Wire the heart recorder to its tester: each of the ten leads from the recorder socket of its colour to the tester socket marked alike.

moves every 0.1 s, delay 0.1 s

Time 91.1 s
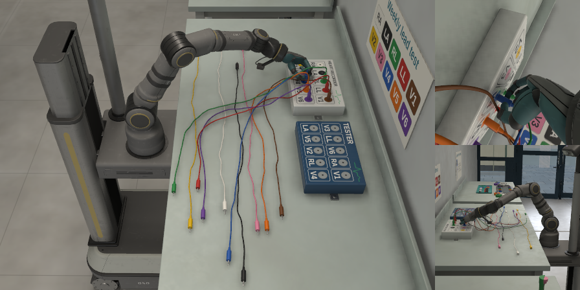C547 R576750569551550429579507561004t515527590i516551592m505536559e470703542

R500485500i499498500
Rt500502500m500500502
Rt500502500
hold
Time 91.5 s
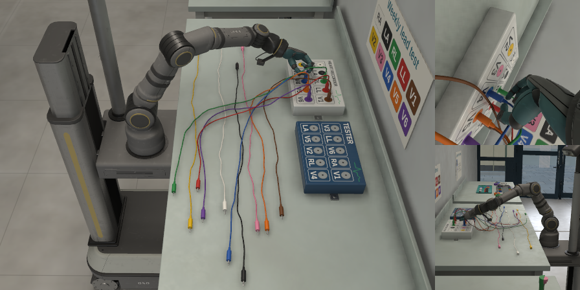C547 R576746569551550429579507561002t515529591i515550592m505536562e469702542

hold
R500501499t500499500
R500502499t500505497i501494497m500500499
R500504499t500501500i500498500m499500500
R501505499t501505497i501495497m500500499
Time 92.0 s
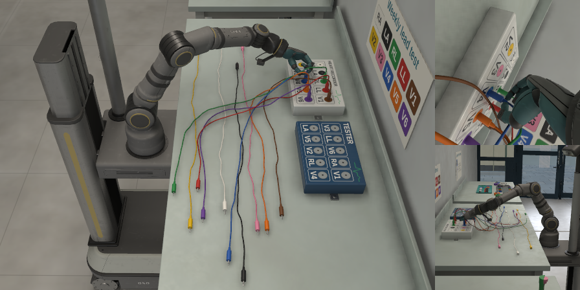C547 R576746569551549429579507561000t515531590i516547591m505536562e469702542

R501506498t502511494i502490494m500500498
R501507498t502513492i503488492m500500497
R501508498t502512494
R501509498i502489494m500500497
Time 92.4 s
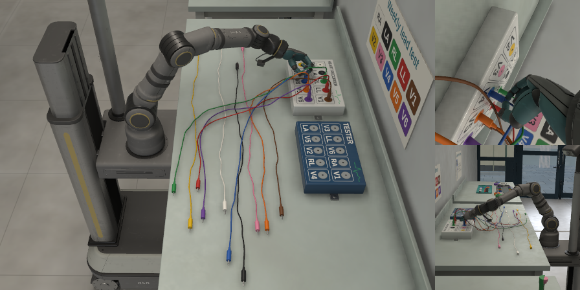C547 R577747569551549429579506561000t515532589i516547590m505536559e470702542

R501509498
Rt502511495m500500497
Rt502510495i502490495
Rm500500497
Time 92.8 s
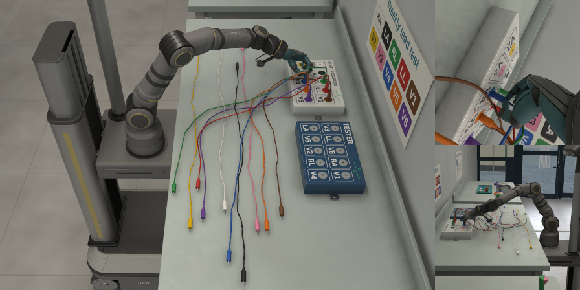C547 R576747568551549430579506561000t515532589i516547590m505536556e469702542

Rt502509496i502491496
Rt501508496m500500498
Rm500501498
R501511499t500508496i499492496
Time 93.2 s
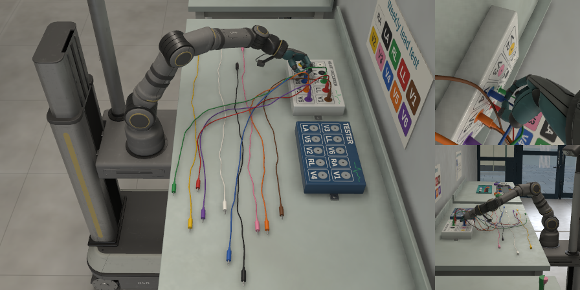C547 R577746568551549430579505561000t516532589i518547591m505537554e469702542

R501512499t500507497
R502512499t501508497
hold
R503510497
R502510497
R500510497
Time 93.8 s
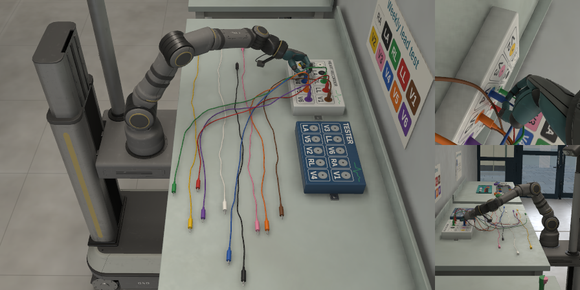C547 R577747568551549430579505561000t514532589i516546590m505537553e470702542

R500510498499500501500
R500510499
hold
R502510499
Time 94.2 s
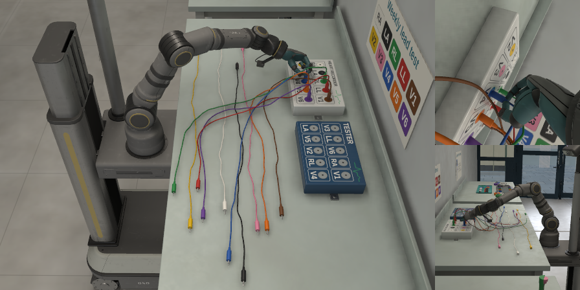C547 R576747569551549430579505561000t514532589i516547590m505537553e469702542

hold
hold
Rt501506497i501493497
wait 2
R501504499t501505498i501495498m500500501
R500499499t501500500i500501500m500499504
R500498499t500494501i499506501m500501506
R499497500t500492501i499508501m500499508
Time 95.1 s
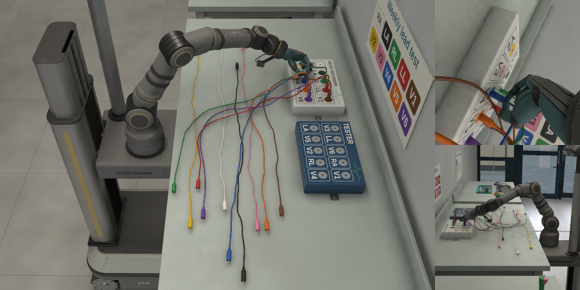C547 R576747569551549429579506561000t515531589i515548590m505537556e469702542

R494490507t500491501i499508501
R487481515t500495501i499504501
R478473524503501501500t500498500
R471469528508503502500
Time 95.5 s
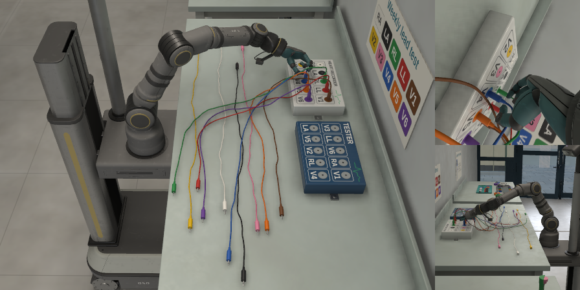C547 R574743571551549429579507561010t515523591i514556592m505536562e467701543

R465475526516506505500
R462484521524509507500
R460494513529512506500
R459500509531514504500
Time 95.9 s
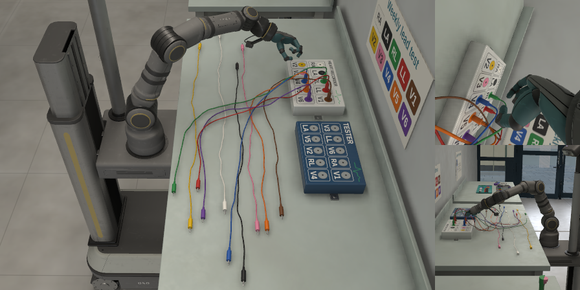C547 R561736580542567438583498555010t515523590i514556592m505536562e460698543

R457503507532516501500
R456504506533517500500
R456504505533516499500
R457504504534514500500
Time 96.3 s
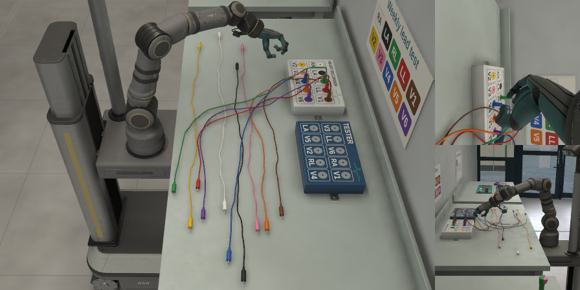C547 R548738583533584457591484539010t515523590i514556592m505536562e446694542

R459505504533512502500
R462505505534510505500
R466505505533507508500
R470505505533505511500
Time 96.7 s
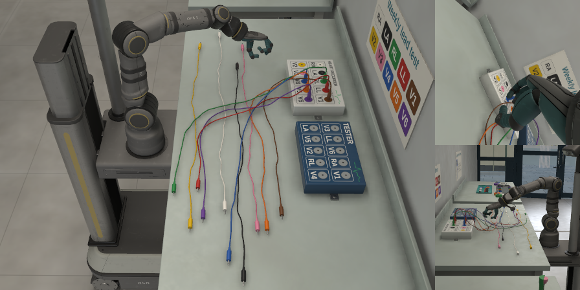C547 R534740586526596490596476517010t515523590i514556592m505536562e431693541

R473505505533503514500
R475506506533503517500
R476508507533503518500
R476513508532504517500
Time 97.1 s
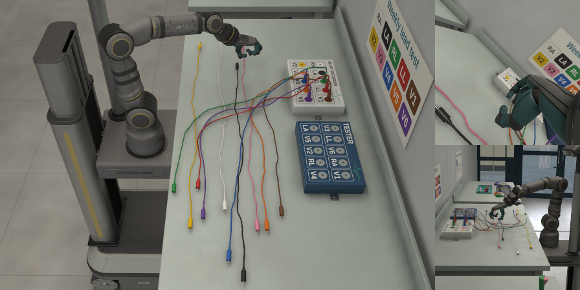C547 R524742589510596525599488506010t515523590i514556592m505536562e424694538

R478526512527504513500
R482537514521505509500
R488540514
R494534511
